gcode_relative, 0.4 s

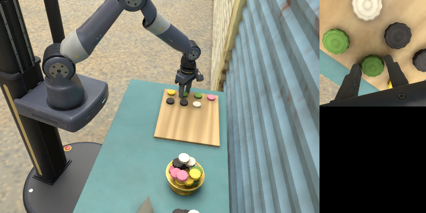R 481 302 29, 0 0 -100, -33 -94 0, 42. Base. Camera 699 -669 792, -25 71 -65, 93 37 5

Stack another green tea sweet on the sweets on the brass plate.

G91 G1 X1.5 Y-3.2 Z11.0 A-0.1 B0.1 C0.0 S33.4
